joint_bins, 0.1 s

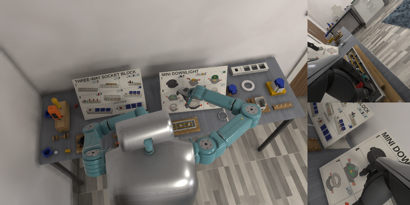R joints 84 63 -91 115 61 -48 31, 489 -228 155, 0 0 -100, 86 51 -1, 60, tips 15 -3 124, 15 100 125, 6 44 74. L joints 55 17 -78 100 56 -58 -9, 363 -71 54, 1 0 -100, -7 100 0, 13, tips 16 -33 124, 21 -60 125, 6 -61 125. Torso joints 319. Base. Camera -276 -27 1498, 50 -1 -87, -10 -99 -4

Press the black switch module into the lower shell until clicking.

128 128 128 128 128 128 128 120 128 131 125 128 124 126 128 128 128 128 128 128 128 128 128 128 38 128 129 128 128 128 128 128 128 128 128 128 128 128
